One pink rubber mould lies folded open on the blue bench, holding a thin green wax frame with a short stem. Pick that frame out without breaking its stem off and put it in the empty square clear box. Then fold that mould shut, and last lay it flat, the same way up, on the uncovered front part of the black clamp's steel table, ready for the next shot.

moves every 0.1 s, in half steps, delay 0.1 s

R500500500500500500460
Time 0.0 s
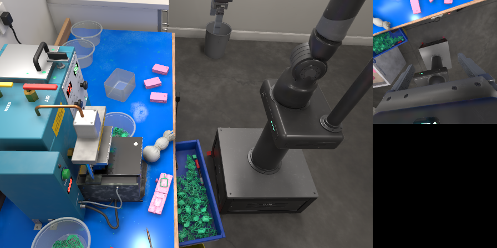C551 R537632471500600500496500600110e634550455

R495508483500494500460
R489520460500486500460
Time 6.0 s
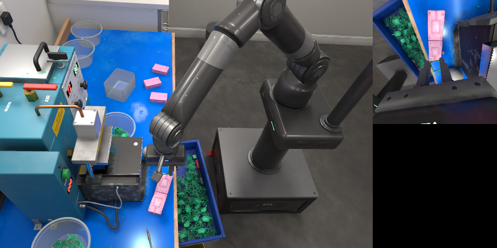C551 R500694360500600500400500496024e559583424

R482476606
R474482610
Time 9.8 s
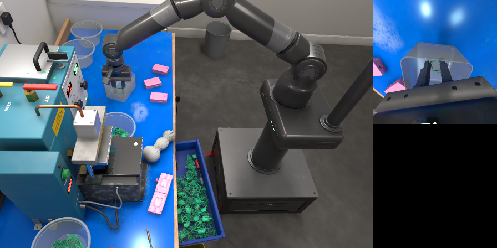C551 R447714460500600500400500495024e535609470

hold
hold
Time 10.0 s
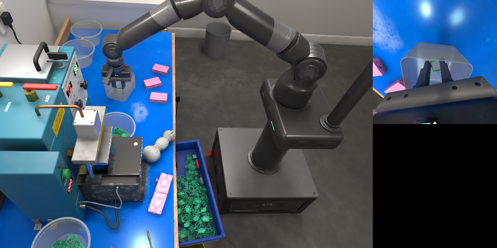C551 R447714460500600500400500495025e535609470

hold
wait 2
R502470501
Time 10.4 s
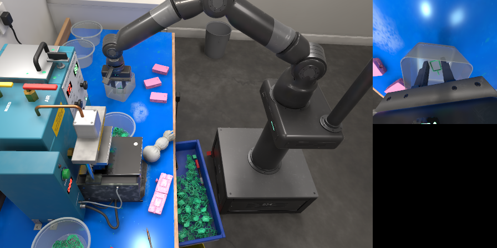C551 R447714460500600500400500495030e535609470

R502438501
R503406500
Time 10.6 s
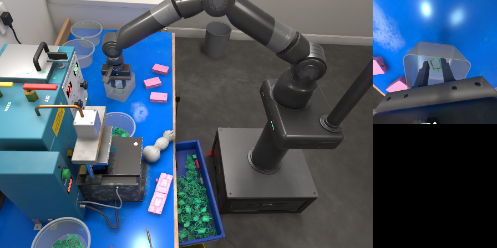C551 R447708460500600500400500496030e537606470

R505398497
R515398484
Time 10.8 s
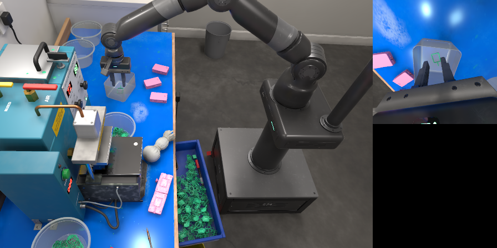C551 R447700460500600500400500496030e538604470

R528412466503502500500
R546444440506504499500
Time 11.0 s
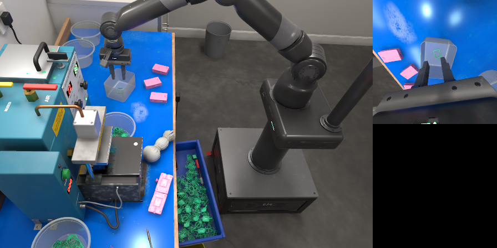C551 R449690458500600500400500496030e542598469

R561478421507506498500
R567498413507506498500
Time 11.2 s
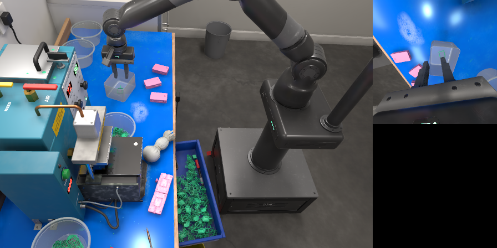C551 R454685451500600503400500498030e546592466

R567500413508506499500
R569500411508506499500
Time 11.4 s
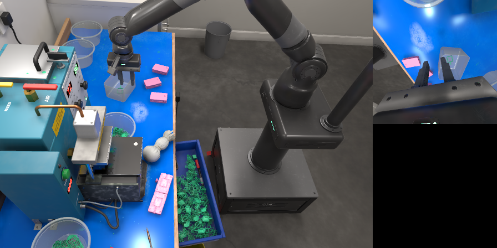C551 R461685442500600505400500500030e549587461

R570500410507506498500
R569500411507506498500
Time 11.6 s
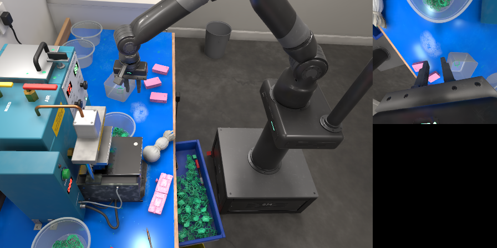C551 R468685433501600508400501502030e553583456

R566502412508506499500
R563502409508506499500
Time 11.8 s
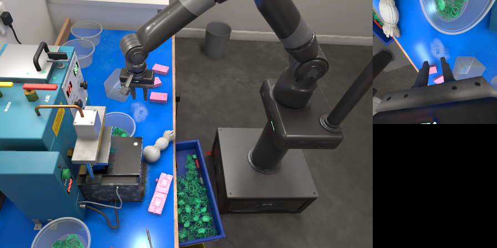C551 R475686424501599511400501504030e556580451

R561502408507506498500
R556500404507506498500
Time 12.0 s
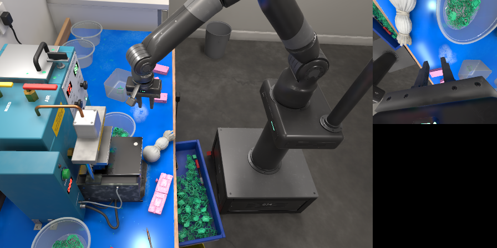C551 R482686414502599514400501507030e558578445

R552502400508506499500
R544504397508506499500
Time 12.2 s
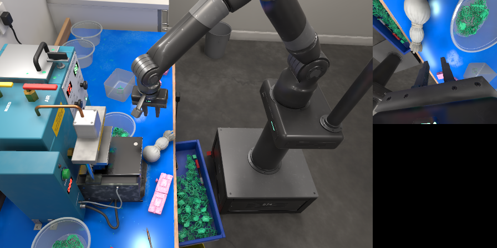C551 R487686404502599516400501509030e560577440

R540506396508506499500
R534508397508508499500
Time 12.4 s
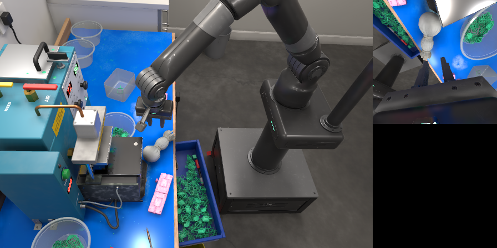C551 R492686394503598519401501511030e561578433

R528506394508508499500
R523508395510506498500
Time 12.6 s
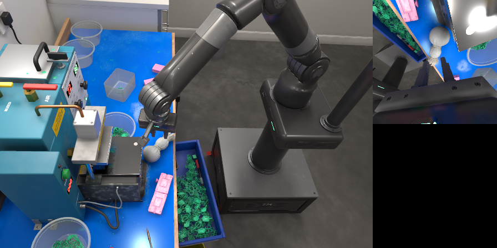C551 R495687383504597522401501514030e561580426

R518508391508506499500
R514508390508506499500
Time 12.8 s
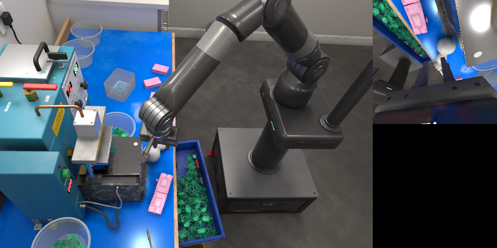C551 R497688372505597526401501516030e560584419

R508508391507508498500
R507510393507508498500
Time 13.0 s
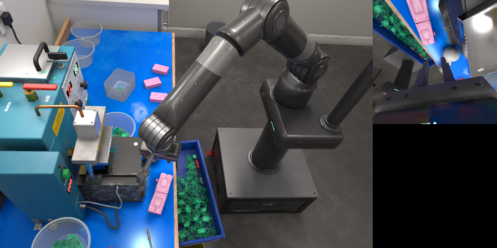C551 R498689360506596528402501518030e559590411

R507510398508506499500
R507508418507504501500
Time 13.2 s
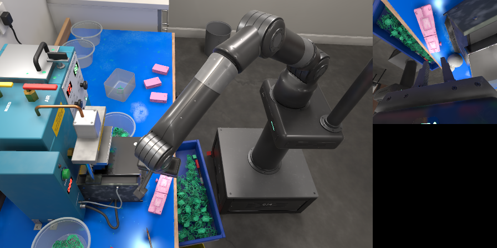C551 R499690349508595531402501521030e557597403

R502506443
R500502472502502501500
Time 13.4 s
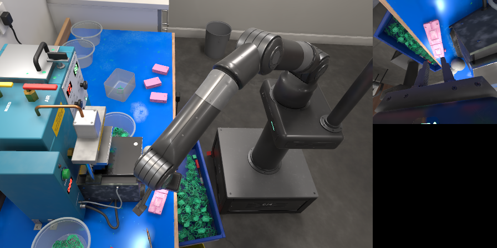C551 R500690341508594533403500523030e557605396

R502500488
hold
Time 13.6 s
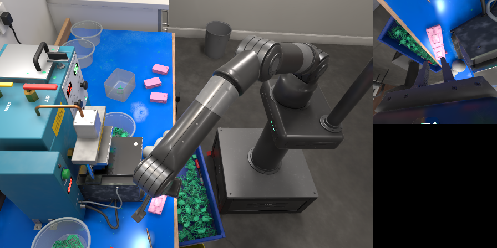C551 R500690339508594534403500523030e557608393

hold
R490524487500500500524
R480548474
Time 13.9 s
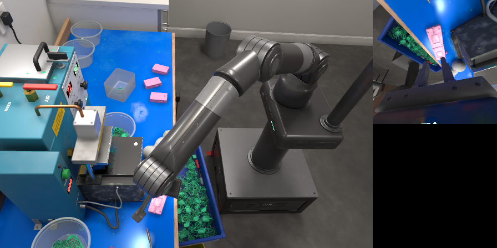C551 R500690339508594533403500523030e558609393

R476566466
R476562466
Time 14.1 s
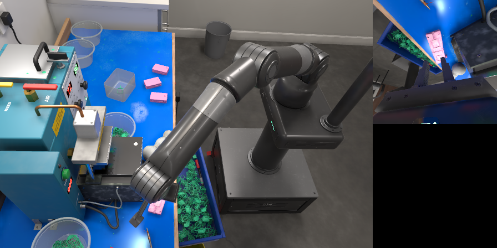C551 R498695336508594534403500523030e556615390

R484560472
R490552484
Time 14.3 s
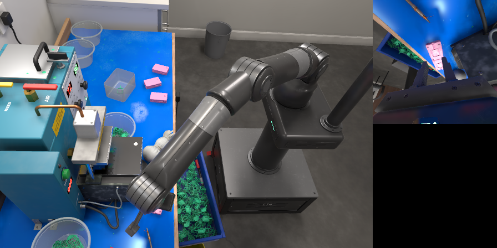C551 R495702332508594534403500523040e555624386

R495542491
R498534496
